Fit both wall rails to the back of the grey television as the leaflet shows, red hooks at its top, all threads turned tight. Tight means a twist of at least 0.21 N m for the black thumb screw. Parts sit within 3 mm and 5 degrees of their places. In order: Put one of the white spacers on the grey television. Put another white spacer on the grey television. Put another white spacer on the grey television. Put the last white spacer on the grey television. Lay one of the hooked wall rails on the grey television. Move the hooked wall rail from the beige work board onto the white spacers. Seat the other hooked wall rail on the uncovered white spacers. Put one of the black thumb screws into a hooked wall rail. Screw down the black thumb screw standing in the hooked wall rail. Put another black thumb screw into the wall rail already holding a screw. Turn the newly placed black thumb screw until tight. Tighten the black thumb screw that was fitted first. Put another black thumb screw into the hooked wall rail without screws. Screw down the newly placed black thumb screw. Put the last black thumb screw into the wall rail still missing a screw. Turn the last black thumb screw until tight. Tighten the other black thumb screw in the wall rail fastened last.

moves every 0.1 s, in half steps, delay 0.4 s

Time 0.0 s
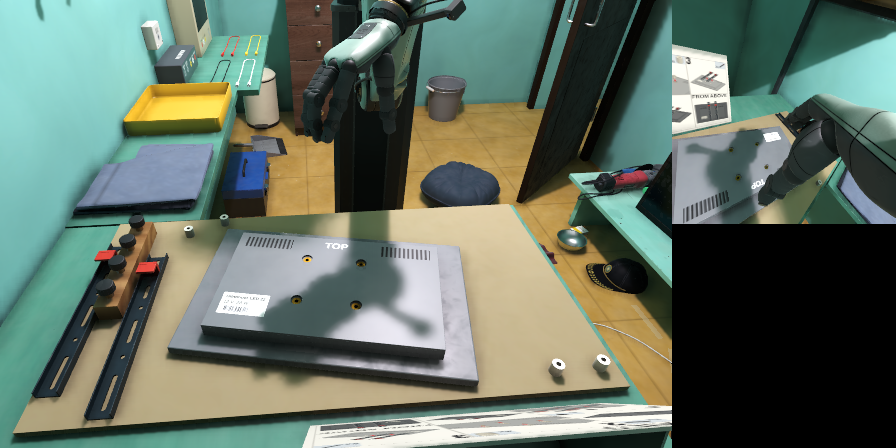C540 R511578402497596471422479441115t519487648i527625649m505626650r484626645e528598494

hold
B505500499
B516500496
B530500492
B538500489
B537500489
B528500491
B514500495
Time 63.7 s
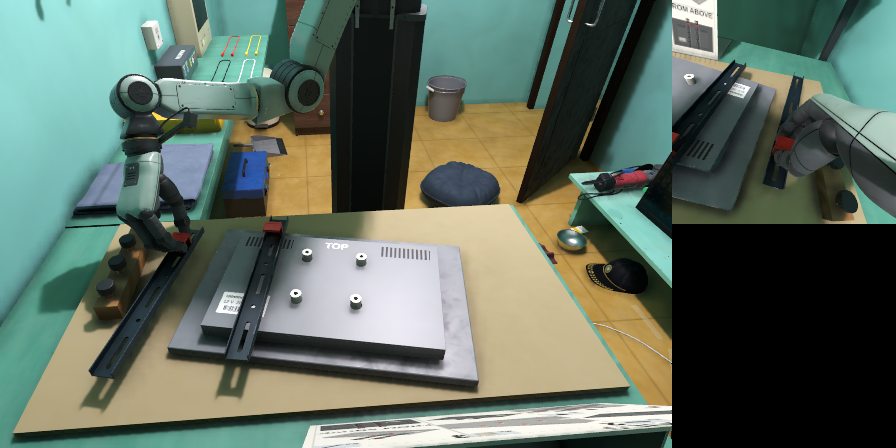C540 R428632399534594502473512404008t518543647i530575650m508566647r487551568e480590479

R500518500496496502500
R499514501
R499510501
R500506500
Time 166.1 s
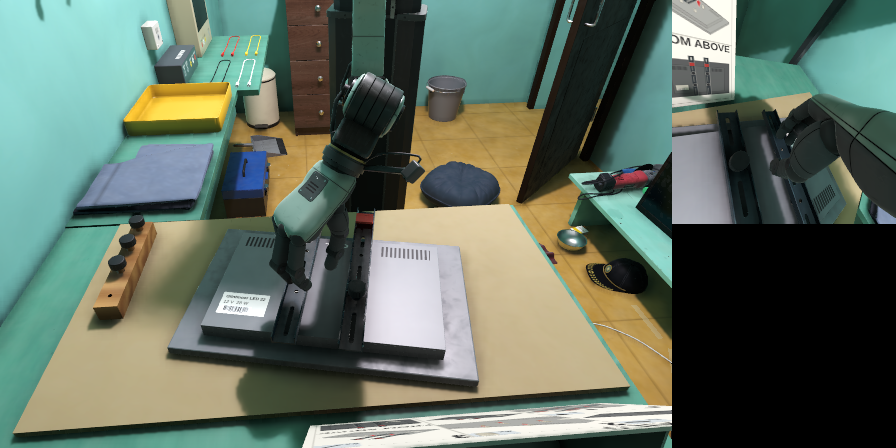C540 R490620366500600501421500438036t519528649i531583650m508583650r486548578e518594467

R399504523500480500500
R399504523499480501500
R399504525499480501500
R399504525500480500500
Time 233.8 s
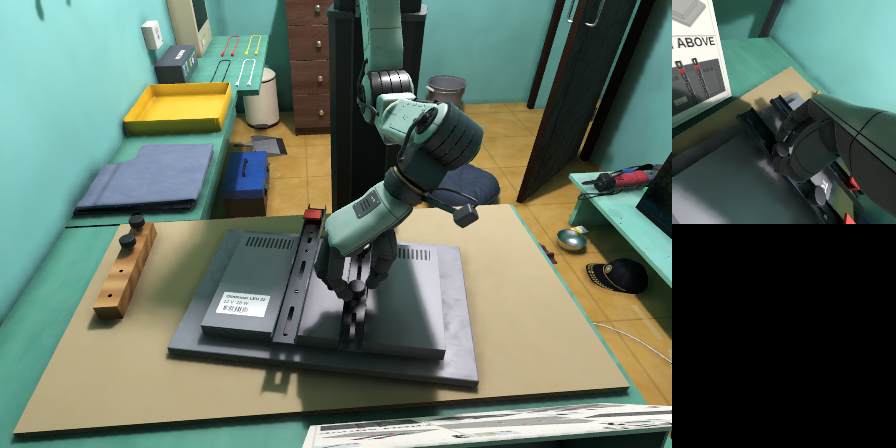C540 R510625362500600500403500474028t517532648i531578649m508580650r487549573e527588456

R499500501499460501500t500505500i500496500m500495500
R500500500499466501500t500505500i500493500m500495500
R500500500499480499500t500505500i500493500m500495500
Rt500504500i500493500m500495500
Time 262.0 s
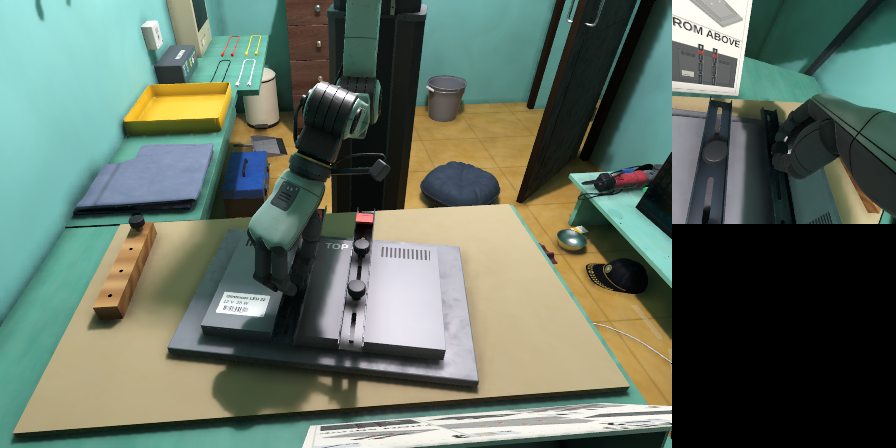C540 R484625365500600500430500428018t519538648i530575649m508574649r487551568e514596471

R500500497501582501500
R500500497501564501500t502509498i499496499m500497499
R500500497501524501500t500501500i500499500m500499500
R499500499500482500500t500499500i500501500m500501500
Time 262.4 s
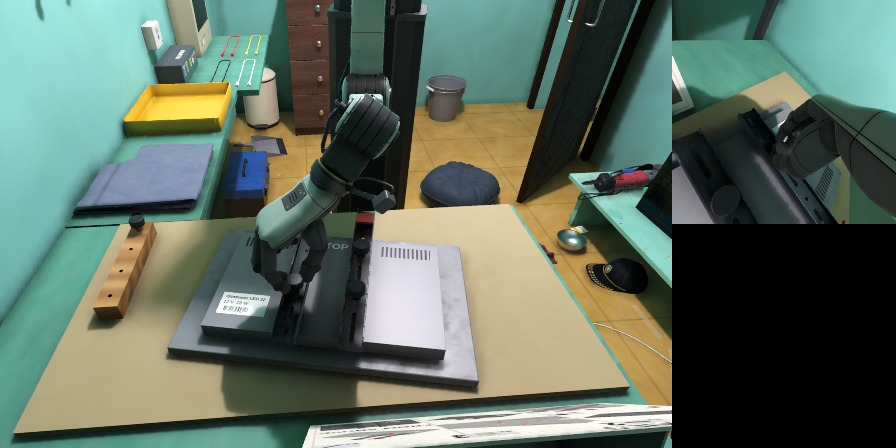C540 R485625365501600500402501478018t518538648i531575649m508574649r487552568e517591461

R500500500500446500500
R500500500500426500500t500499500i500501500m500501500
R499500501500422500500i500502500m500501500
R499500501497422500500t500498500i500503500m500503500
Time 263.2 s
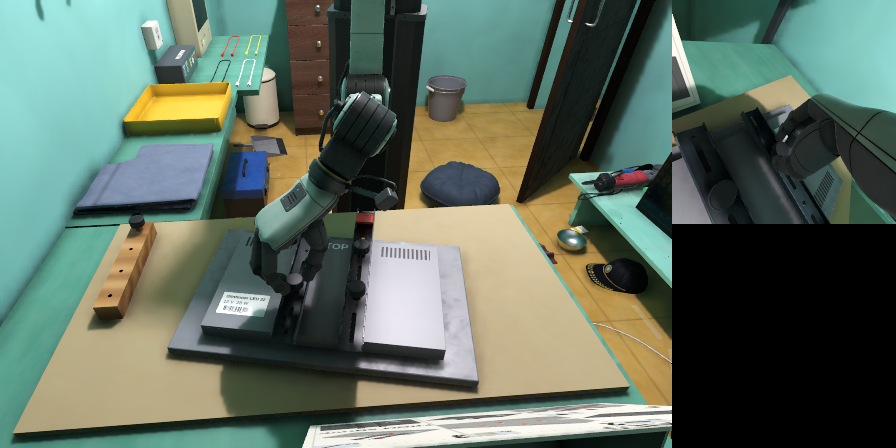C540 R485624365500600501410500457023t518535648i531578650m508577649r487552568e517592462

R499500501499432499500m500502500r500499506
R499500501499432499500i500501500r500499506
R499502501499432499500m500501501r500498505
R500502500501432499500r500498504
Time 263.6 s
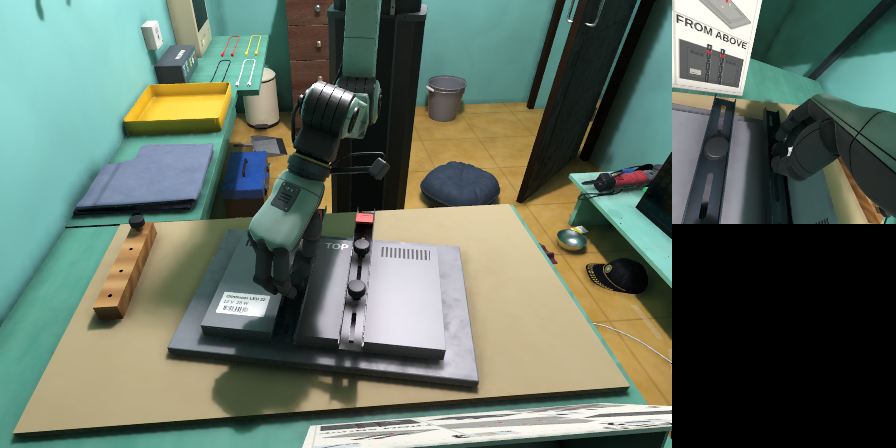C540 R485624365499600501446500416027t518532648i531579650m508579649r487551570e513596471

R499500499501432499500r500499503
R499500499501432499500t501502500i500498500m500498500
R499500501501428499500t501504500i500496500m500495500
R499500501501426499500i500496500m500495500
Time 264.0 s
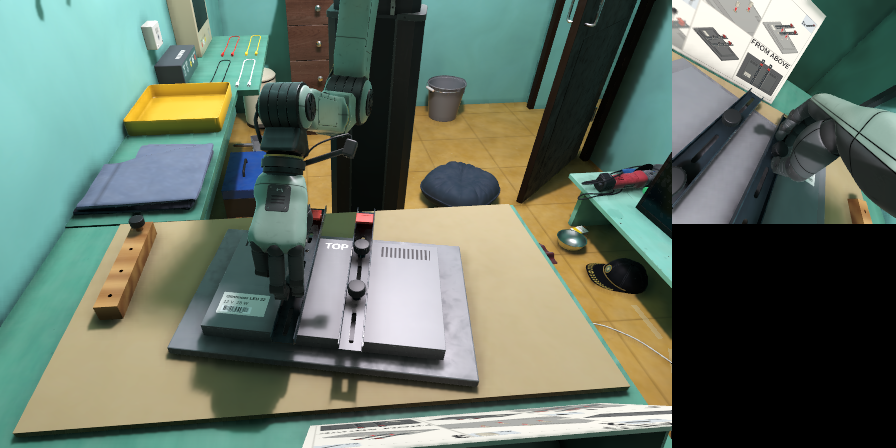C540 R484625365499600500495500400029t519532648i531580650m508581650r487549578e508596473

R499500499500438497500t500503500i500496500m500496500
R500500500501460499500t500499500i499500500m500499500
R500500500501488499500t501510498i499495499m500495498r500500498
R501500501501518499500t502522493i499490496m500490495r500500496
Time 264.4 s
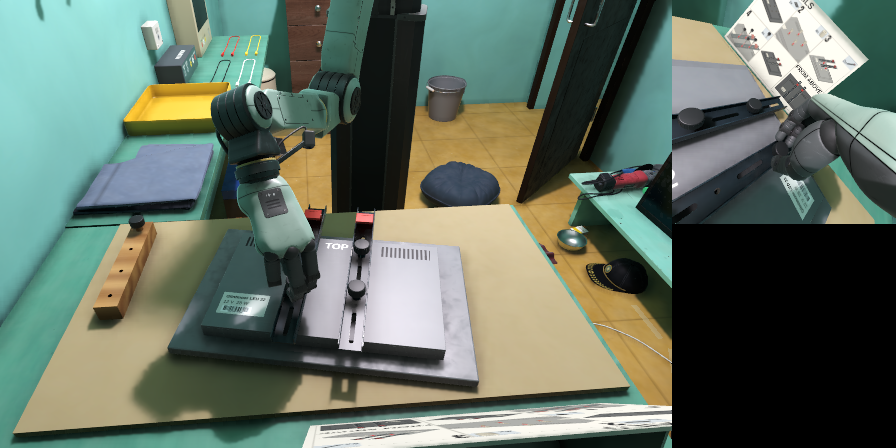C540 R484624365499600500547500412024t520535648i531577650m508577650r487548580e501592466

R501500501500542500500t502526491i499488496m500489495
R501500501500562500500t503522493i498490497m499491496r500500496
R501500501500572500500i498490497m499490496r500500497
R503500500500574500500t503519494r500500497
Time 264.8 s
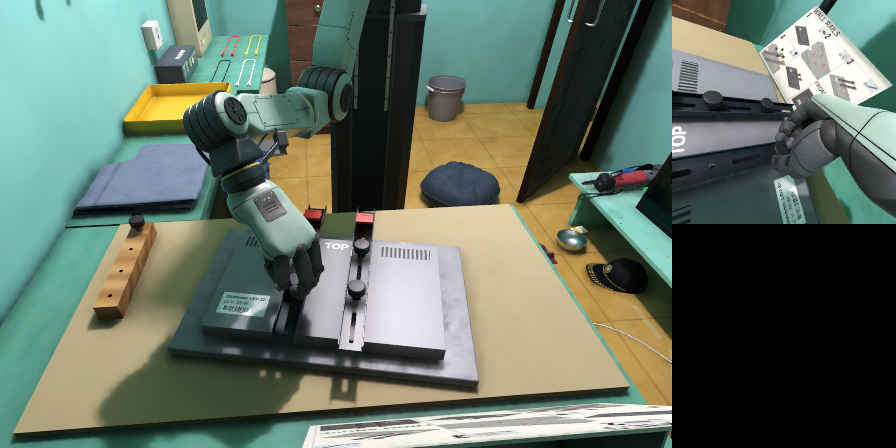C540 R484625365500600500565500424019t520536648i530575650m508574649r487548579e496587460

R503500500500572500500t503518495i499490497m500491497r500501497
R503500500500570503500t503516495i499491497m500492497r500501497
R501500499500568503500t503515496i498492498m500493498r500501497
R501500499500568500500t503514496i498493498r500501497
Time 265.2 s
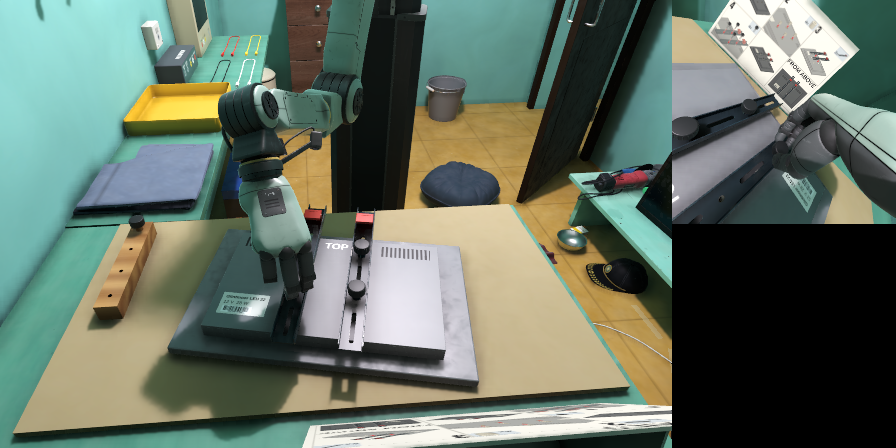C540 R484625365501600500524500403017t519538648i531575649m508574649r487548574e502593468

R503500500500570500500m500494498
R503500500501570501500t503512497i499494498m500495498r500501498
R501500499501570501500r500502499
R501500499500572503500t503511497m500496498
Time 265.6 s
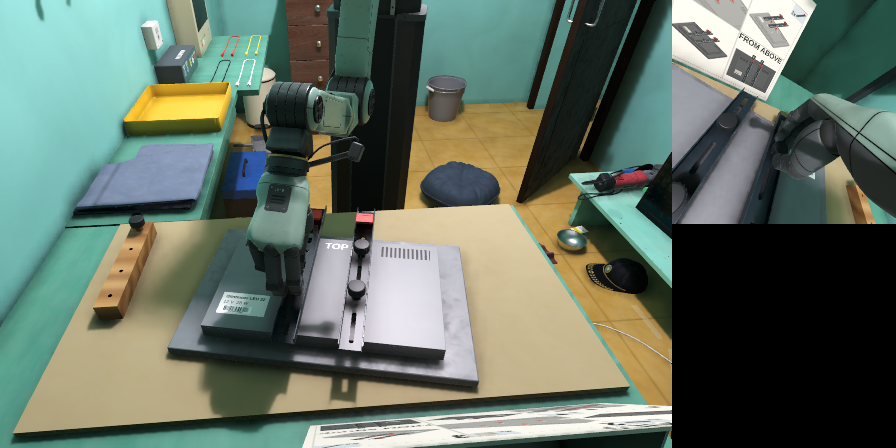C540 R484625365500600500472500404018t519537648i531574650m508573649r487549570e509596473

R501500499500576503500t502511497
R501500499500578500500
R501500499500580500500
R503500497501582501500t503513496m500495498
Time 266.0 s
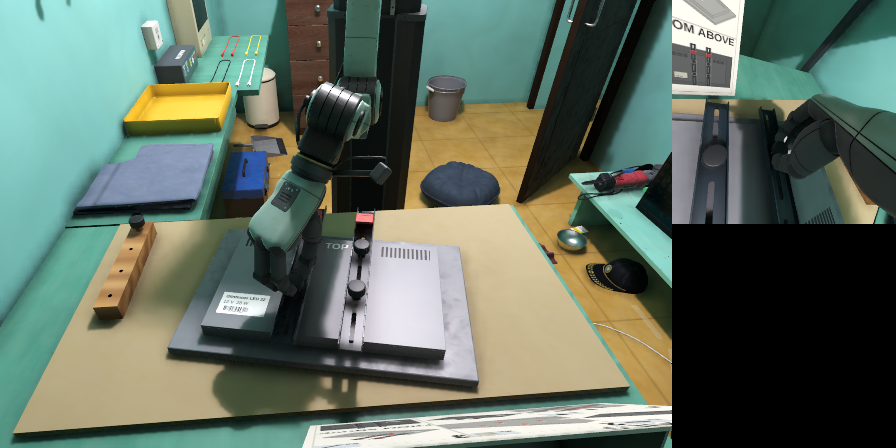C540 R484625365501600500427500432018t519537648i531575650m508573649r487551568e514596471

R500500497501582501500
R500498497501554501500t503513496i499493498m500494498
R501498499501522501500t504515496
Ri499492498m500493498
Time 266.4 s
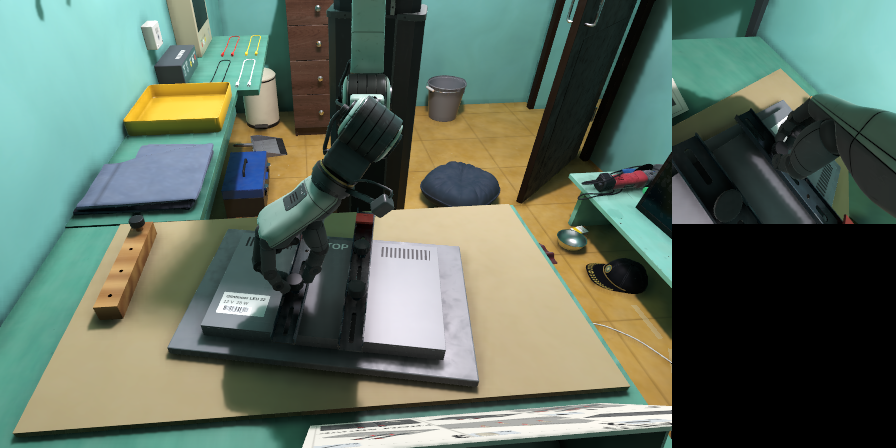C540 R485625365500600499401500485018t519537648i531575649m508574649r487552568e517591460

Rt504515496
Rt503513497i498493498m500494498
R500498497500494500500t501505499i499497499m500498499
R500500497501484499500t499500500i500501500m500501500
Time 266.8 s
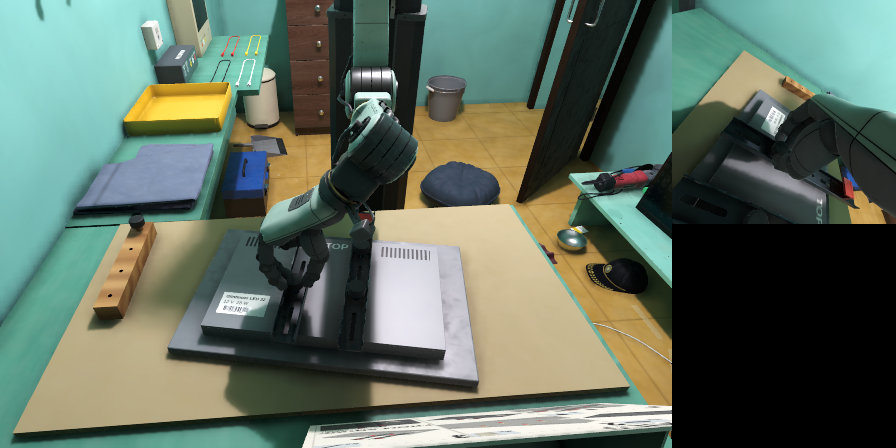C540 R485625365499600500402500518018t519537648i531575650m508574649r487552568e518584449

R499500499500460497500t500499500
R499500499499434499500i500501500m500501500
R500500500499422501500t500499500i500501500
R500500503499420501500t500498500i500503500m500502500
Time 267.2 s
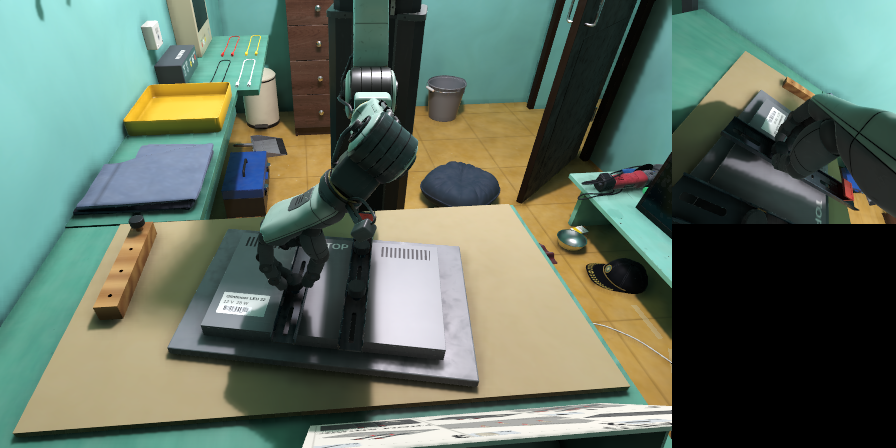C540 R485625365500600500401500514019t519537648i531575650m508574650r487552568e518584449

R500500503500422500500t500497499i500503500m500503499
R499502501499426499500m500503499
R500502500499430499500t500499500m500503500r500499503
R499500501499432499500i500501500r500499506
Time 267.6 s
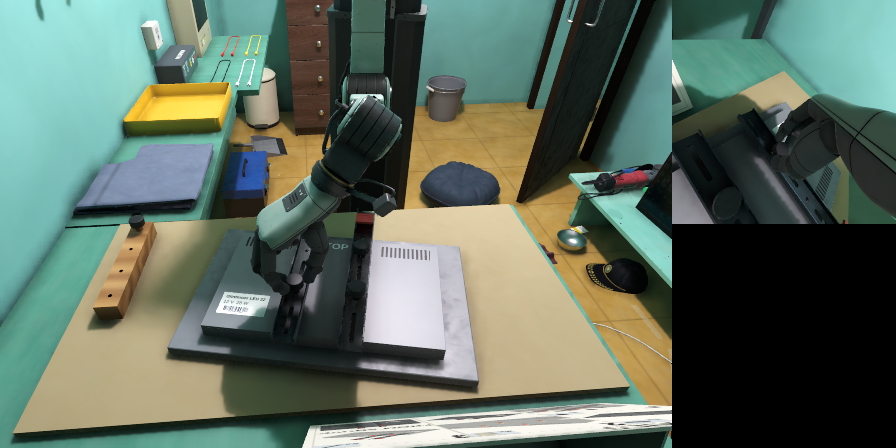C540 R485624365500600500406500465023t519535648i531577650m508576650r487552568e517591460

R499500501499432499500t500500501r500499506
R499502501500434500500r500499506
R499502501500434500500r500498505
R500502500500432497500r500498505
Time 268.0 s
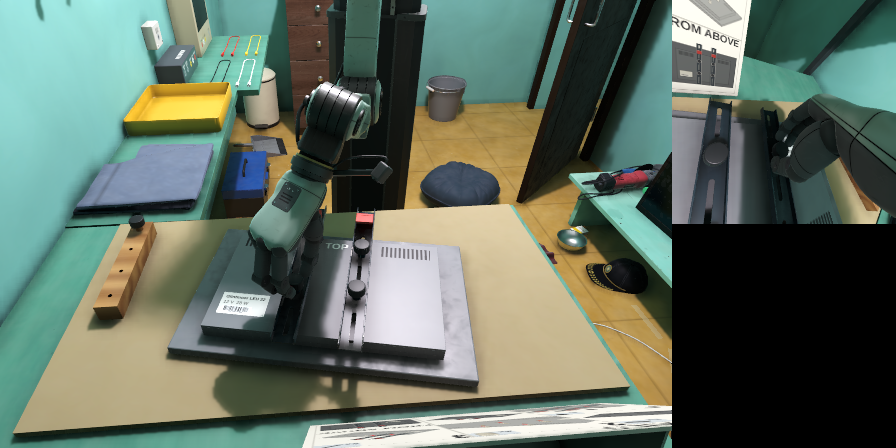C540 R485625365500600500440500420028t519532648i531579650m508580649r487551569e514596471

R500502500500432497500
R497500500501432499500
R497500500501430499500t500504500i500496500m500497500
R499500499501426499500t500505500i500495500m500496500
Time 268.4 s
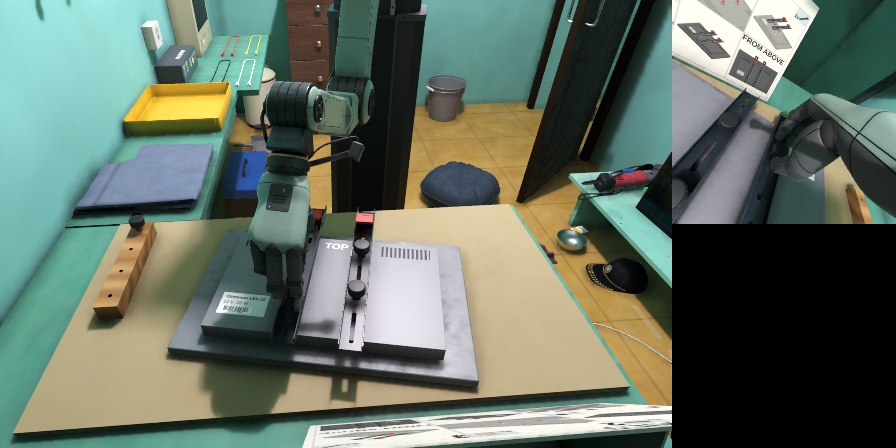C540 R484624365499600500487500401029t519532649i531580650m508580650r487549577e509596473

R500500500501428499500t500505500i500495500m500495500
R500500500501446499500t500502500i499500500m500499500
R500500500501470499500t501511497i499496499m500497499r500500498
R500500500501502499500t502519494i498492497m499494497r500500496
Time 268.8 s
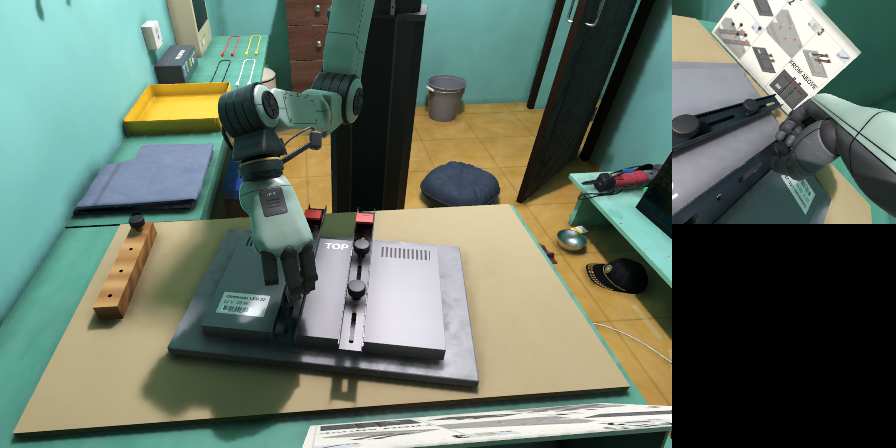C540 R484625365499600500539500408025t519534649i531578650m508579650r487548580e502593468

R500500500501528499500t502519494i499491497m499493497
R503500500500550500500t502519494i499490497m500493497r500500496
R503500500500568500500t502518495r500500497
R503500500500574500500t502517495m500494498r500500497
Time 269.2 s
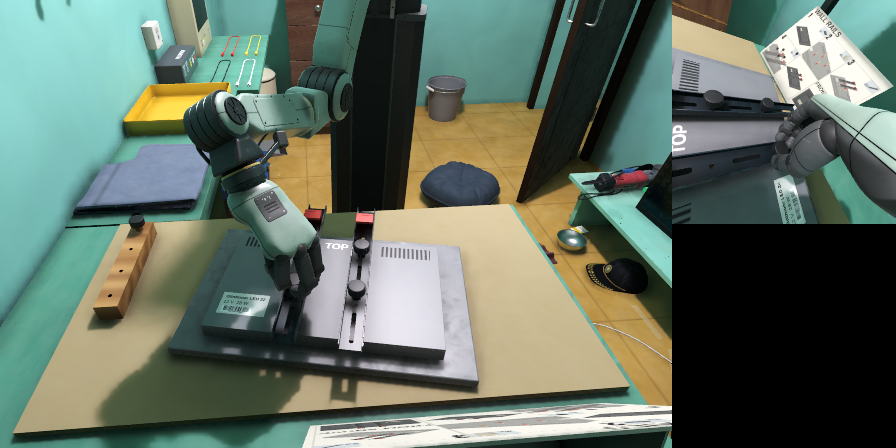C540 R484625365500600500567500426020t520537649i531576650m508575649r487548578e496587460

R503500500500572500500t503516495m500495498r500501497
R503500500500570500500t503515496i498492498m500495499r500501497
R501500499499570501500t504514496i498493498m500496499r500501497
R501500499499570501500r500501497
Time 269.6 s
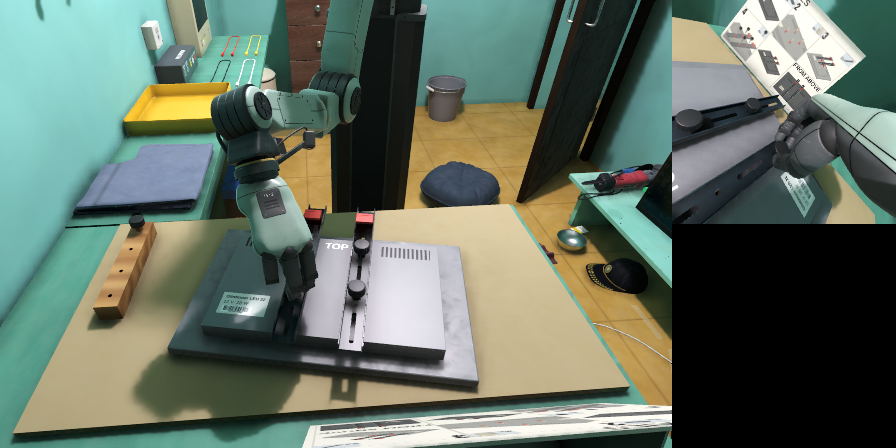C540 R484625365500600500532500405018t518538648i531575649m508574648r487548574e501592466

R501500499501570501500t503512497i499494498m500497499
R503500497501570501500r499501498
R503500497500570500500t503511497r499502499
R501500499500572500500
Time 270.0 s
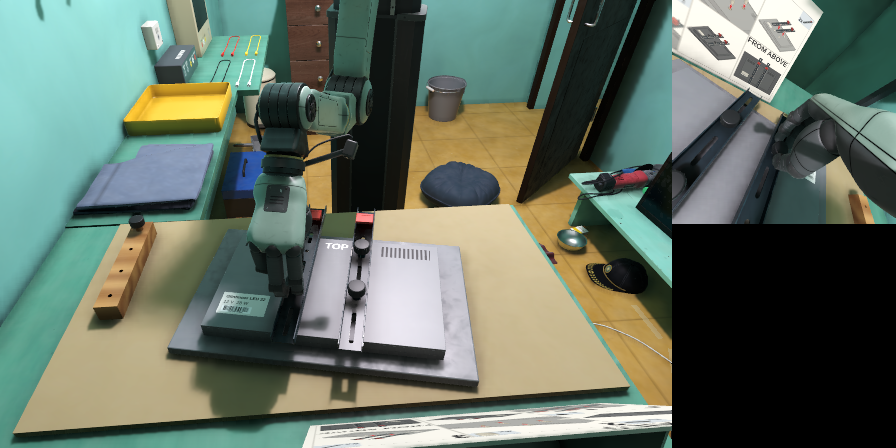C540 R484625365500600500479500402018t519537648i531575650m508574649r487550570e508596473

R501500499501574501500m500498499
R503500497501576501500t503511497
R503500497501578501500
R500500497501582501500
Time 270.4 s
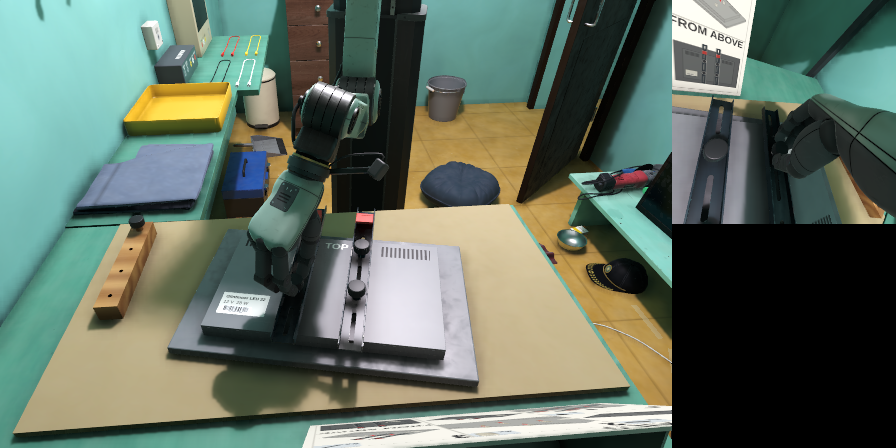C540 R484625365501600500432500426018t518537648i531575650m508574649r486552567e513596472

R500500497501584501500t504512497m500496499
R500498497501570501500t503508498i499496499m500498499
R500498497501532501500t501502500i500499500m500499500
R499498499500490500500t500499500i500501500m500501500
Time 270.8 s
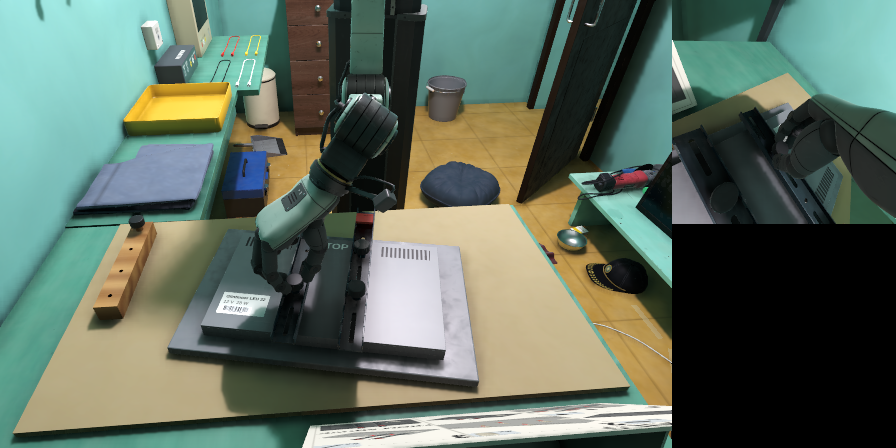C540 R485625365501600500403501475018t518537648i531575650m508575649r486552567e517592462

R500500500500452500500
R500500500500428500500i500501500m500501500
R499500501500422500500t500499500i500502500m500501500
R499500501499422501500t500497500i500503500m500503500
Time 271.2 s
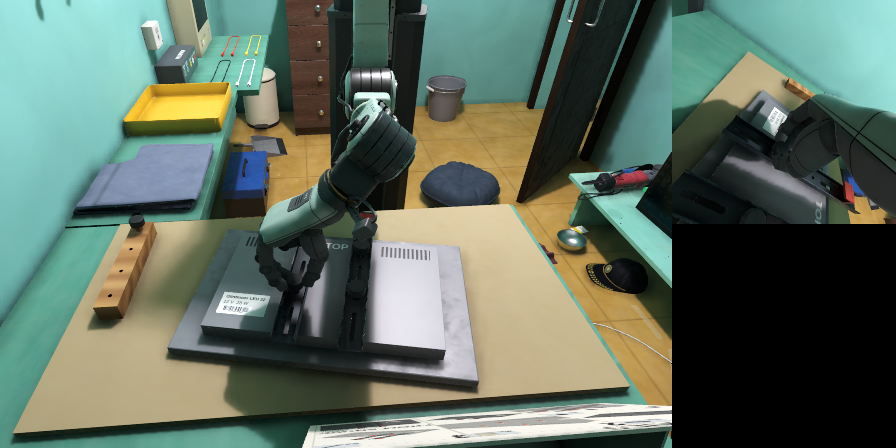C540 R485625365500600500401500511020t518536649i531575650m508575649r486552567e518584450

R499502501499424501500t500497500m500503500
R499502501499428499500m500502500
R499500501499432499500i500501500r500498504
R500500500499432499500t501499500m500501500r501497508
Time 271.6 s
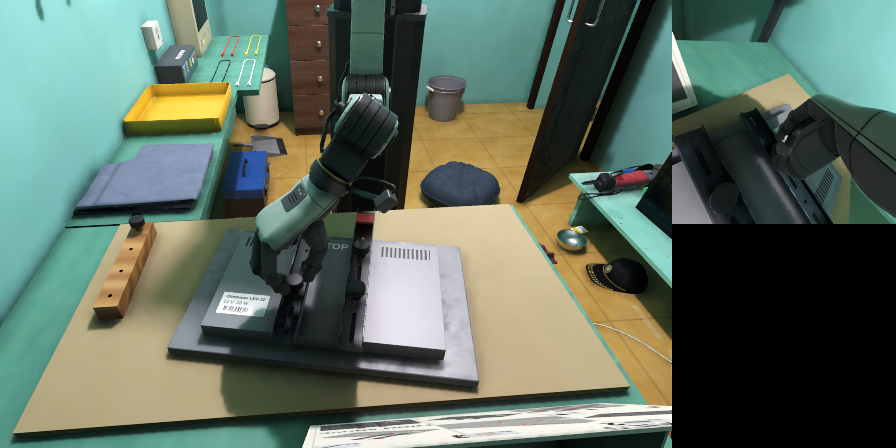C540 R485625365500600501408500460023t518535649i531577650m508577649r486552567e517591461

R500500500499432499500i500501500r501497508
R499500501500432500500r500499506
R499502501501432499500r500500504
R500502500500432497500r500500503
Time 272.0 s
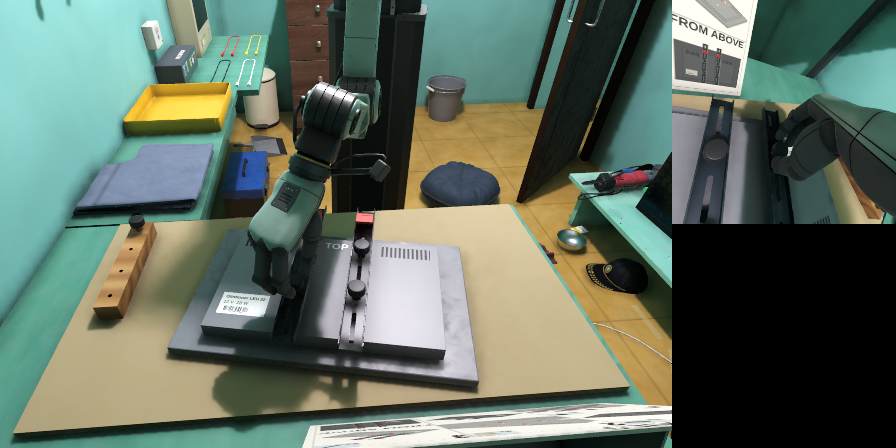C540 R484625365499600500443500418028t518532649i531580650m508579649r486551570e514596471

R500502500500432497500
R497500500501432499500t501502500i500499500m500500501r500500501
R497500500501428499500t501505500i500496500m500496501
R500500500501426499500
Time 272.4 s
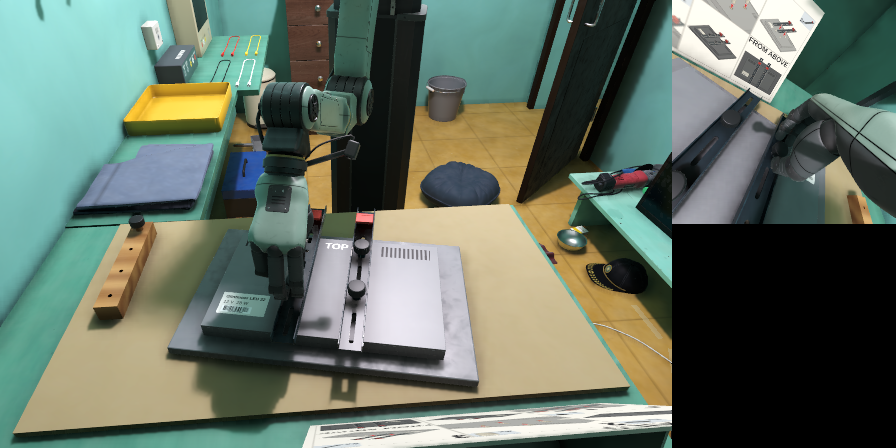C540 R484625365499600500492500400029t519532649i531580650m508580649r486549578e509596473

R500500500501434499500t500504500i500495500m500495500
R500500500501456499500t500504499i499499500m500498499
R500500500t501513496i499495498m500495497r500500497
R500500500500512500500t501519494i498493497m500493496
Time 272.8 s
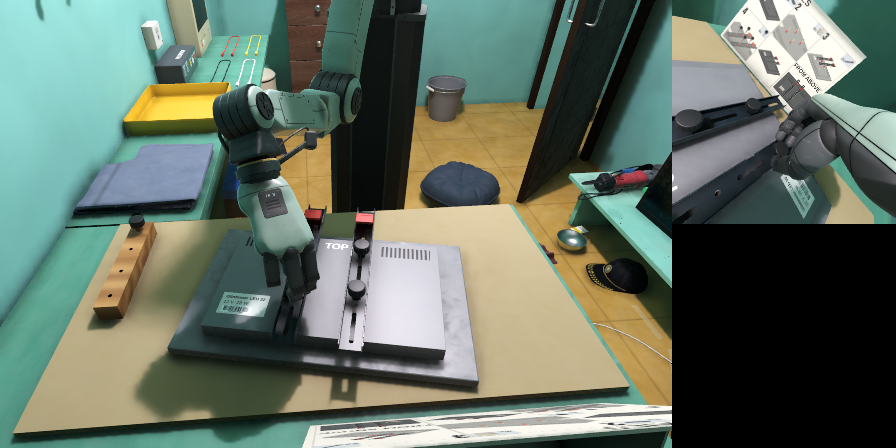C540 R484625365499600500545500411024t520535649i531578650m508578650r487549579e501592467

R500498500500536500500r500500496
R503498500500558500500t501520493i499491497m500493497r500500497
R501498499500572500500t502521493m500492497r500500497
R501498499500574500500t502522493i498490497m499491497r500500497
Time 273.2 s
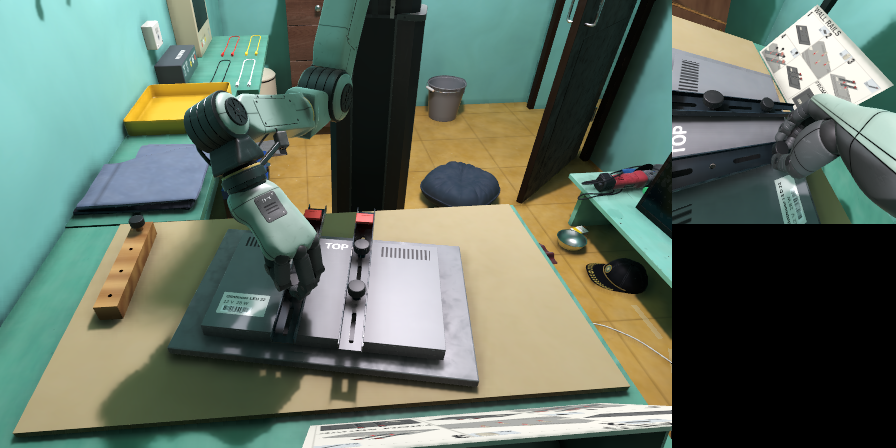C540 R484625365500600500566500425019t520537648i531575649m508574649r487549578e496587460

R501498499500572500500i498490497r500501497
R501498499499570501500t502521493r500501497
R501498499499568501500t502520494m500492497r500501497
R501498499499568501500t502519494i499491498m500493497r500501497
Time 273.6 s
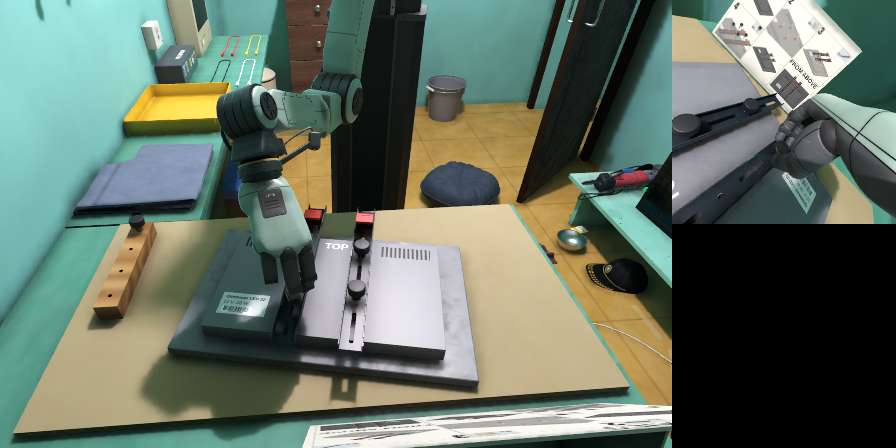C540 R484625365500600500526500403018t520538648i531575649m508575649r487549574e502593467

R501498499500570500500t502518495i499492498
R501498499500570500500t502517495m500494498r500501498
R501500499501570501500t502516495i498493498r500501499
R501500499501572501500t502514496i499494498m500495498
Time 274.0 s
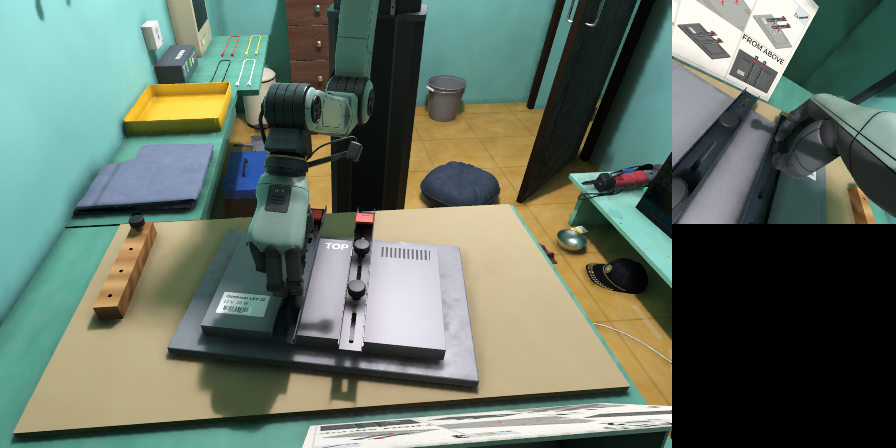C540 R484625365500600500474500403017t519538648i531575649m507574649r487550570e509596473

R500500497501574501500t502513496
R500500497501576501500t502512496i499495498
R501500499501580501500m500496499
R501498499501582501500
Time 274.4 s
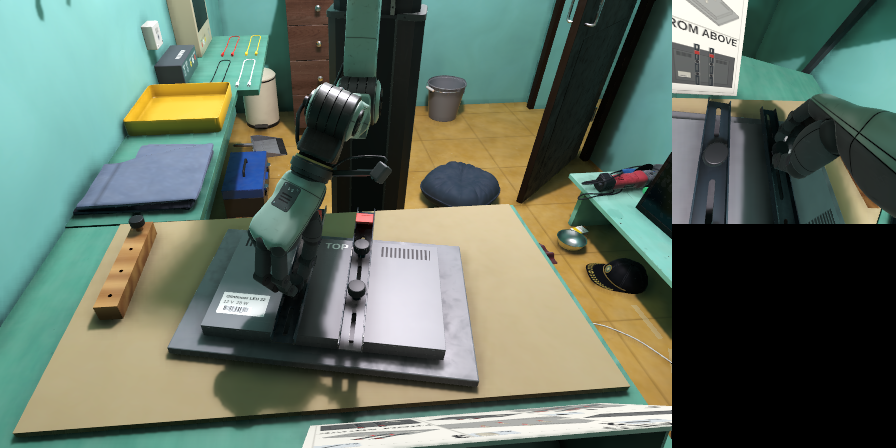C540 R485625365501600500428500430018t519538648i531575650m508574649r487551567e514596471

R500498497503582500500t502516495i499493498m500494498
R499498499501562501500t503518495i499492498m500493497
R500498500501528501500t503519495m500492497
Ri498492497
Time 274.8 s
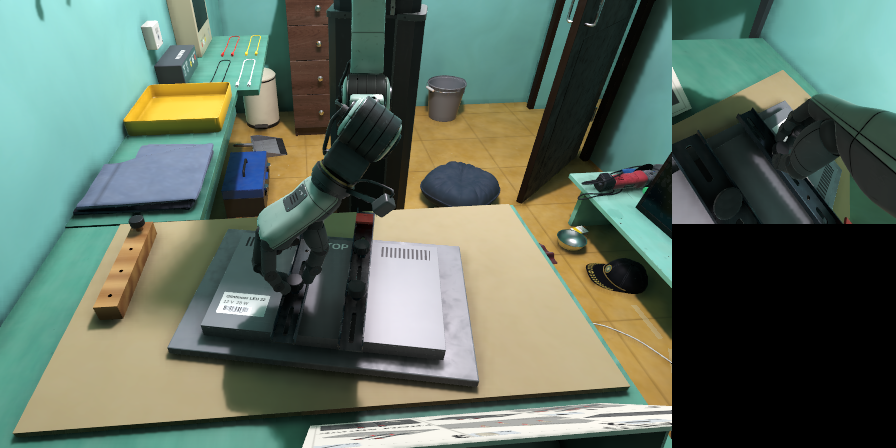C540 R485625365500600499402500482018t519537648i531575649m508574649r487551567e517591460

Ri498492497
Rt502510497i499495499m500495499
R499498499500496500500t501505499i500497500m500498500
R500498500500488500500t499500500i500499500m500500499
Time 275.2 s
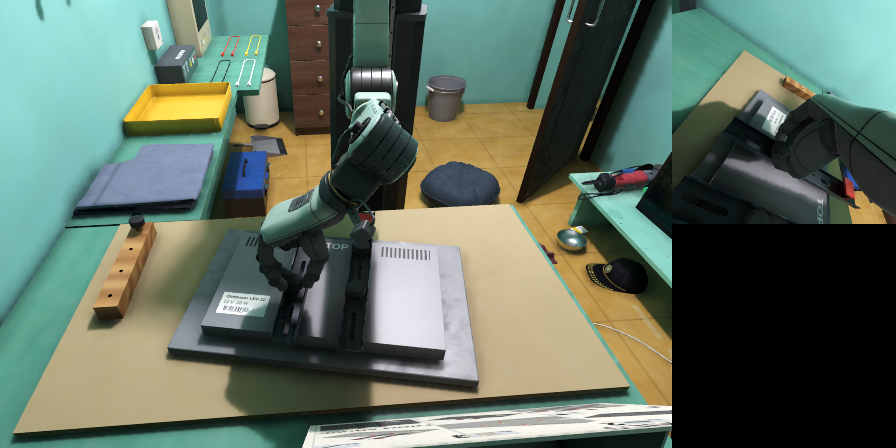C540 R485625365500600500402500517017t519538648i531575649m508574649r487552567e518584449

R500500500500466500500t500500499i500500499m500500499
R500502500500438500500t500500499i500501500m500501500
R499500501500422500500m500501500
R499500501499422499500t500499500i500502500m500502500
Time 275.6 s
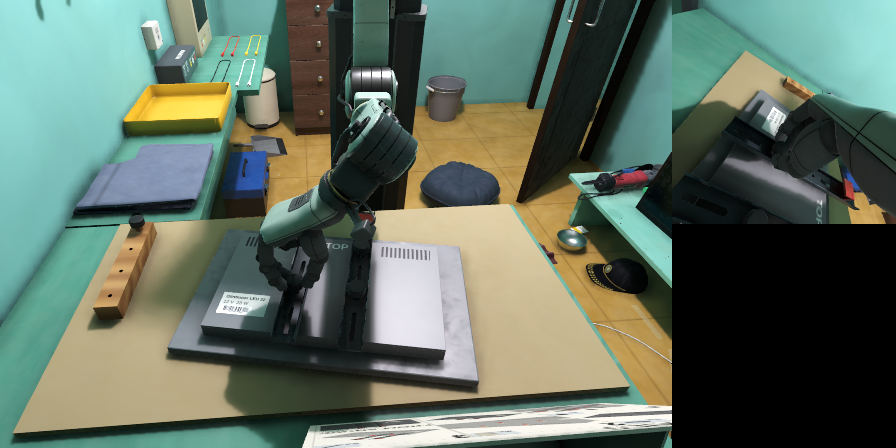C540 R485625365500600500401500515019t519537649i531575650m508575650r487551567e518584449

R499500501499424499500t500497501i500503500m500503500
R499502501500426500500t500497500i500502500
R499502501500428500500
R501500501499432499500t500499500i500501500m500501500r500498505
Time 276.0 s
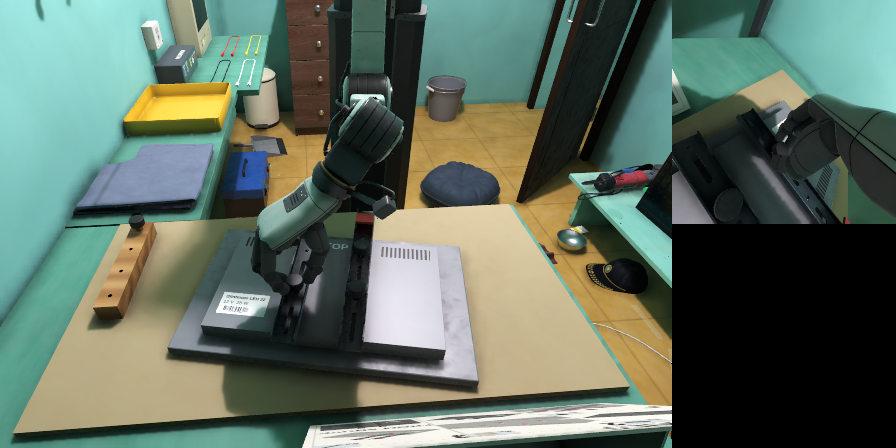C540 R485625365500600500405500468022t519535648i531577650m508577649r487552567e518590459

R501500501499432499500r500499506
R500500500499432499500i500501500m500501500r500499506
R497502500499432499500i500501500r500499507
R497502500500432497500
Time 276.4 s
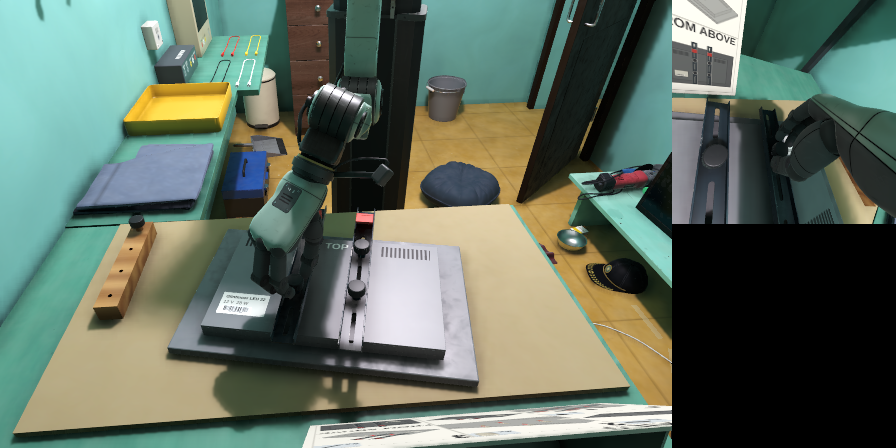C540 R484625365499600501437500422027t519532648i531579650m508579650r487551568e514596470

R500502500501432499500r500499504
R500500500501432499500
R500500500501430499500t500503500i500498500m500498500
R500500500500428497500t500505500i500496500m500496500r500500501
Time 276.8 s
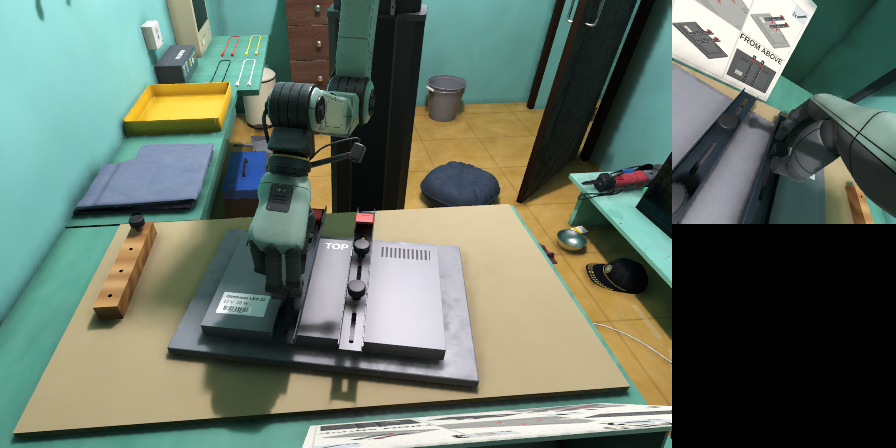C540 R484625365499600500485500401029t519532648i531580650m508580650r487549577e510596473

R499502501500426497500m500496500
R497500500501442499500t500499500i500496500m500496500
R500498500501466499500t500504499i499499500m500499500r500500499
R501500499501496499500t501514496i499495498m500496498r500500497
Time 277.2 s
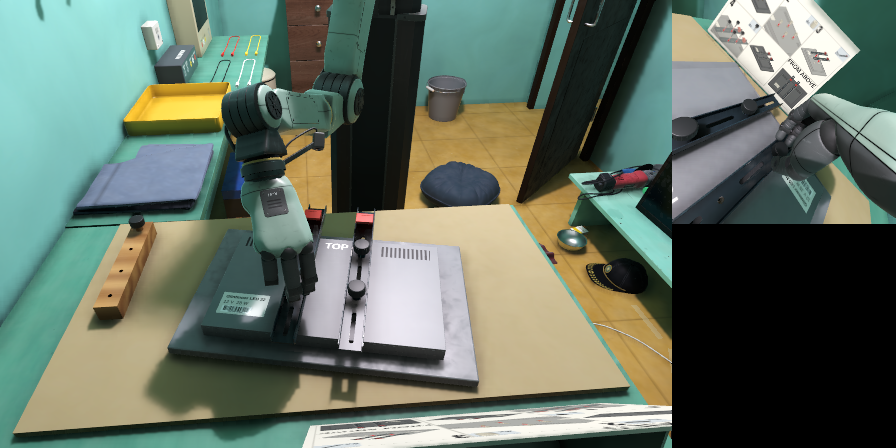C540 R484625365499600500537500407027t519534649i531579650m508579650r487548579e503593468

R501500501501522499500t502523493i498491497m500492496r500500496
R501500501500546500500t502523492i499490497m500492496r500500496
R503500500500564500500t504524492i498489496m500491496r500500497
R503500500500574500500t504523493i498489497r500500497
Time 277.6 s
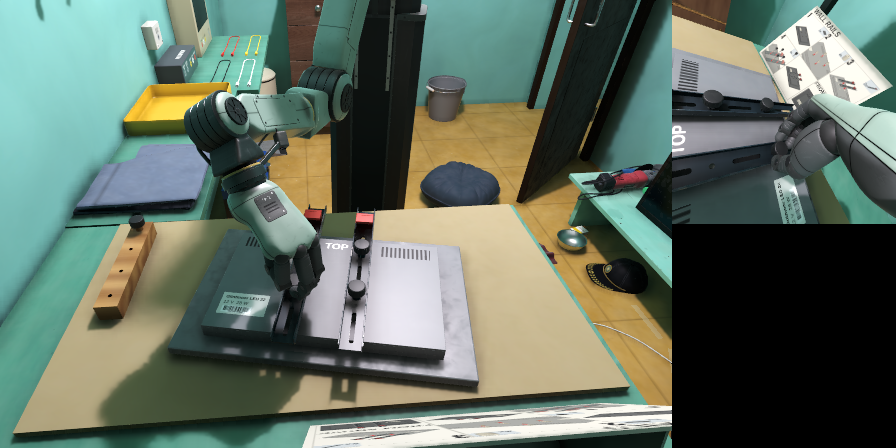C540 R484625365500600499567500426021t520535648i531576650m508575649r487549579e496588460

R504500498500574500500t504522493r500500497
R504500498500572500500t504521493m500491497r500501497
R501500499500570500500t504520494i499491497m500492497r500501497
R501500499500570500500t504518494i499492497m500493497r500501497
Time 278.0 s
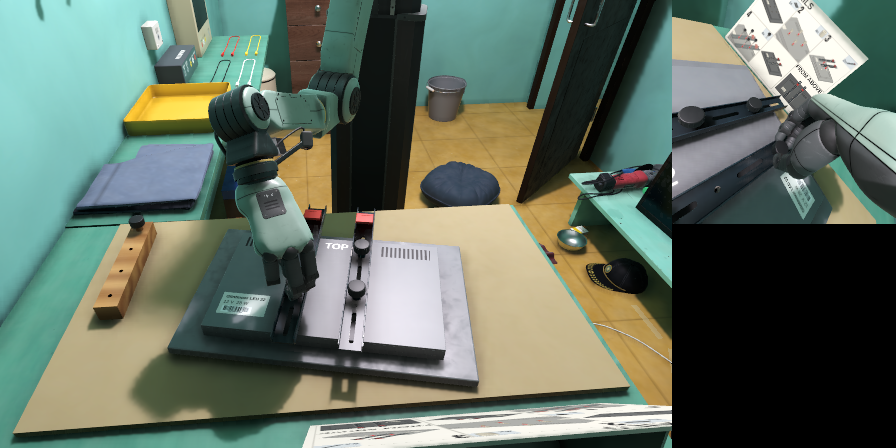C540 R484625365500600500535500406017t518538648i531575649m508574648r487549574e501592466

R503500497500570500500t503516495r500501497
R503500497500570500500t503515496i498493498m499494498
R503500497501570501500r500502498
R503500497501570501500t504516496
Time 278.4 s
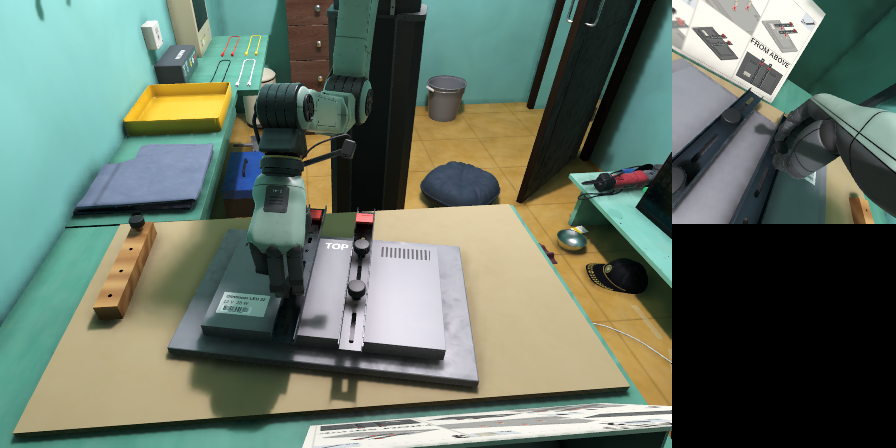C540 R484625365500600500481500402018t519538648i531575649m508574649r487550570e508596473

R501500499499572501500m500495498
R501500499499576501500
R500500497501580501500t504514496i499493498
R501500496503582500500t504513496i499493498m500495498
